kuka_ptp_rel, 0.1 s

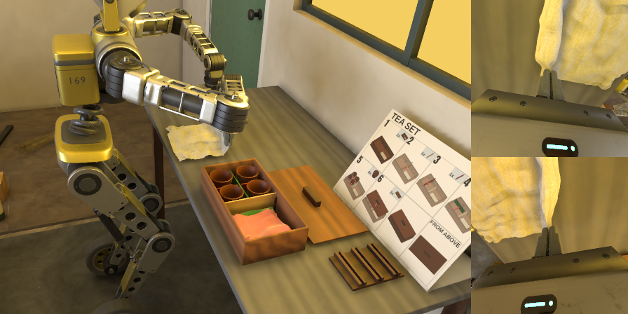R joints 81 41 -95 114 -101 83 -17, 382 -135 51, 0 0 -100, 100 1 0, 2. L joints 87 27 -102 107 84 -78 -7, 384 61 49, 0 0 -100, -100 -2 0, 2. Torso joints 363. Base. Camera -58 -1337 803, 31 79 -53, 94 -32 7

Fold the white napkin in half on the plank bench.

R: PTP_REL {A1 0.29, A2 0.74, A3 0.25, A4 2.34, A5 0.19, A6 0.58, A7 1.52}
R: GRIP(0.0)
L: PTP_REL {A1 0.38, A2 0.56, A3 0.29, A4 2.22, A5 0.08, A6 -0.52, A7 1.59}
L: GRIP(3.6)
